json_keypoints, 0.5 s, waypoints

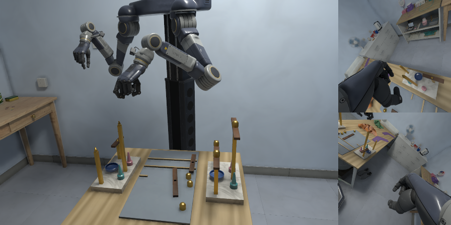R 332 -328 400, -1 -1 -100, 86 50 -1, 15, tips 15 26 124, 15 68 125, 6 43 74, -10 41 66, -21 39 59. L 481 246 336, 1 -2 -100, -99 14 -1, 19, tips 17 -23 107, 17 -71 107, 6 -43 74, -10 -40 66, -22 -39 59. Base. Camera 1044 996 605, -68 -65 -34, -67 74 -5
{"right": {"points": [332.2, -327.6, 520.0, 316.5, -337.0, 400.2, 346.6, -319.4, 399.9], "thumb": [14.6, 25.8, 124.5], "index": [15.3, 68.0, 125.3], "middle": [6.2, 43.2, 74.2], "ring": [-9.6, 40.5, 65.5], "little": [-21.0, 39.1, 59.2]}, "left": {"points": [480.4, 248.2, 456.1, 462.3, 248.5, 336.0, 500.4, 243.0, 336.4], "thumb": [17.0, -23.4, 106.6], "index": [17.0, -70.6, 107.5], "middle": [6.4, -43.3, 74.2], "ring": [-9.6, -40.0, 65.7], "little": [-21.5, -38.8, 59.2]}, "base": [0.0, 0.0, 0.000]}

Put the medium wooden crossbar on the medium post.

{"right": {"points": [332.4, -327.7, 519.9, 316.5, -337.2, 400.1, 346.9, -319.5, 399.8], "index": [15.2, 67.6, 125.3], "middle": [6.1, 43.3, 74.5], "ring": [-9.7, 40.6, 65.0], "little": [-21.5, 39.1, 58.6]}, "left": {"points": [464.3, 307.9, 455.4, 448.3, 298.5, 335.3, 483.3, 315.0, 335.6], "thumb": [17.1, -23.5, 106.6], "index": [16.9, -70.6, 107.4], "middle": [6.4, -43.4, 74.3], "ring": [-9.6, -40.2, 65.8], "little": [-21.2, -38.8, 58.4]}}
